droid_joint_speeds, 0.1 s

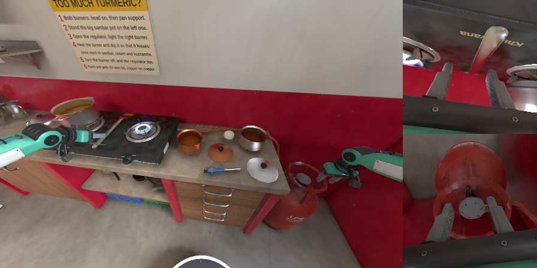R joints 96 82 -123 88 90 -59 17, 496 -635 750, 8 -2 -100, 18 98 0, 48. L joints 80 82 -88 102 74 -33 18, 655 508 932, 76 -14 -64, 18 98 -1, 50. Torso joints 567. Base. Head -1 40. Camera 139 -2 1367, 76 -1 -65, -2 -100 0

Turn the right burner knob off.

[0.00, 0.00, 0.00, 0.00, 0.00, 0.00, 0.00, 0.56, -0.11, 0.32, 0.03, 0.33, 0.75, 0.06, -0.31, 0.52, 0.000, 0.000, 0.000, 0.00, 0.00, 0.00]
